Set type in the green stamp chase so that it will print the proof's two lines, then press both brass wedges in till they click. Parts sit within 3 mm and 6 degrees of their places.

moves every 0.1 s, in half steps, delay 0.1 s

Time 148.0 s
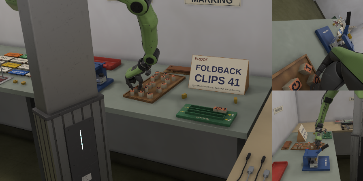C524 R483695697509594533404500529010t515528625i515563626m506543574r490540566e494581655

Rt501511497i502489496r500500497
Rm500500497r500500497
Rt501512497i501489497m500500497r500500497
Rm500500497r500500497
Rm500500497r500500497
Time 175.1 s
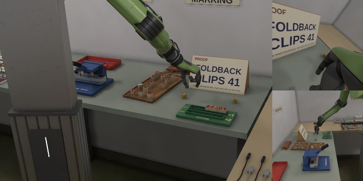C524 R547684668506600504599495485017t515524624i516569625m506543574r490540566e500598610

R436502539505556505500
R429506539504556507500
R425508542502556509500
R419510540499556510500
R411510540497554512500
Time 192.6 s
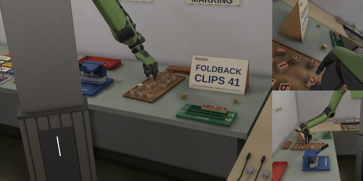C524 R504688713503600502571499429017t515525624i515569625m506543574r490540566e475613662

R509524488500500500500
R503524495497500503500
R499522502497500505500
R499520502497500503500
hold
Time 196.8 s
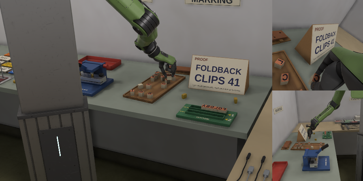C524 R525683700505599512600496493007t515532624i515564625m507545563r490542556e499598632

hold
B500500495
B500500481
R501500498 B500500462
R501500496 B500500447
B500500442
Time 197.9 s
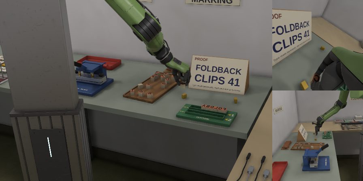C524 R539683672507599511596496472007t515532624i515564625m507545563r490542556e499598611

R499500502
hold
hold
R511502490500490500500
R522504479498476499500t500511497i502487496r500501499
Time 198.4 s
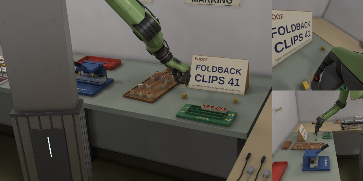C524 R540683672507599511597496475007t515532624i515564625m507545563r490542556e500597611

R536506466498462499500
R541504457498452501500
R544502452495446503500
R540498451493444504500
R536496452492444506500
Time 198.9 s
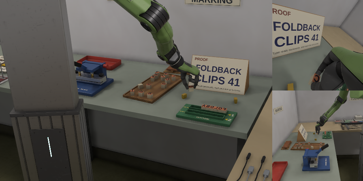C524 R549684663502600509599497512008t515532624i515564625m507545563r490543555e506587605

R534494451492444506500
R530492450492446508500
R526492449492446508500
R520494447494444507500
R515496444496444507500
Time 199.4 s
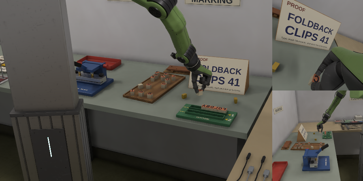C524 R557682648493600499578507562008t515532624i515564625m507545563r490543555e514573602

R501504442499446504500
R488514443504450501500
R475520454506460500500
R471520467507472498500
R481514487504484499500
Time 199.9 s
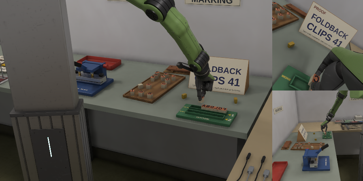C524 R554686635493600498548505587008t515532624i515564625m507545563r490543555e510577599

R493506496
hold
hold
R502504501504500501500
R502508501510502501500
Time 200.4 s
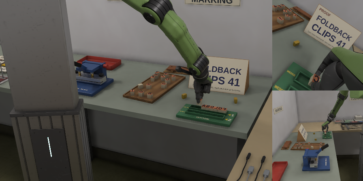C524 R553687635493600500546503589008t515532624i515564625m507545563r490543555e509579598

R500514500509502498500
R498520499505502495500
R498522499503502495500
R498520501503502495500t502512497
R498516499501502496500
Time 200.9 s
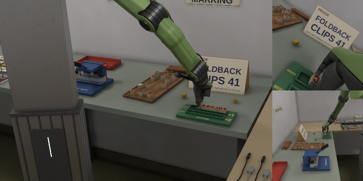C524 R553691635496600506548497588008t515532624i515564625m507545563r490543555e505586600

R501514498501502496500
R502510499
R503506497501502498500
hold
R502502499
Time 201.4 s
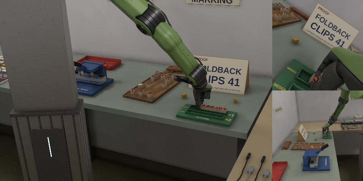C524 R554693634498600506549495587008t516532624i515564625m507545563r490543555e503589602

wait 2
Rt500509498i501491498
Rt500503499i500497499
Rt500499500i500501500
Rt500498500i500502500
Rt500497500i500503500
hold
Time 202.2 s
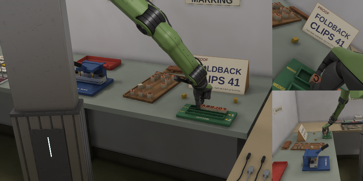C524 R554694634498600506549495587011t516529625i515566625m507545563r490543555e503589602

Rt500497500m500500501r500499501
Rm500499505r500499505
R500498500m500498507r500497506
R502482501501498504500m500499507r500498507
R503464505503496511500m500501504r500499505
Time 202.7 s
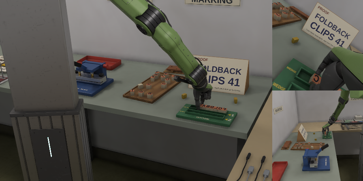C524 R554692634497600507549496587014t515526625i515568625m507543570r490540562e504588601

R500456531505494512500m499501504r500500504
R494462562506490508500
R484478597508490500500m500500502
R475490616508492494500m500500501
R469498624509496490500m500500501
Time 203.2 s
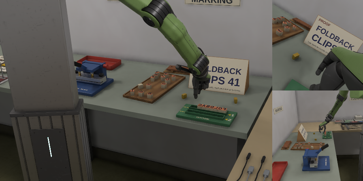C524 R552685649492599511543493590015t515526625i515568625m506544573r490540566e509582602

R466500626509498488500
R464504625509502488500
R464502625509506488500
R464502625507510488500
R464500625507512489500
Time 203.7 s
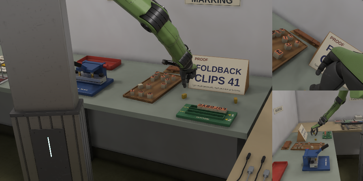C524 R543685685503598519544481588014t515526625i515568625m506543574r490540566e505591610

R462500625505514491500
R459498623502516494500
R454500624499516496500
R451500621496516499500
R445502620493516504500
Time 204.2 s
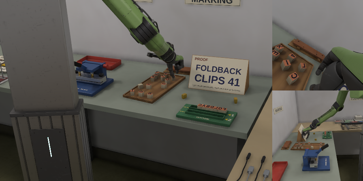C524 R532685716511598519554479581014t515526625i515568625m506543574r490540566e494606627

R438504614488514507500
R432508606483512510500
R429508595480508511500
R437510574480504511500
R449508551483502510500
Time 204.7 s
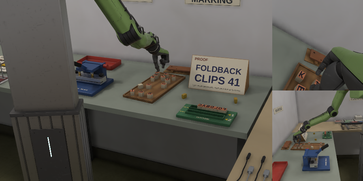C524 R515687742503600503563495578014t516526625i515568625m506543574r490540566e479613655

R470506525
hold
R499500498500500500500
hold
R500500500
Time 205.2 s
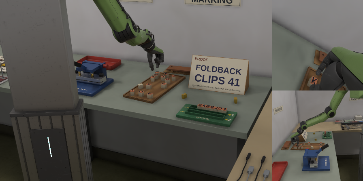C524 R511688744501600499563500578014t516526625i515568625m506543574r490540566e477612659

R501502502
R509510506
R514518508
R512522507
R507524504502500501500
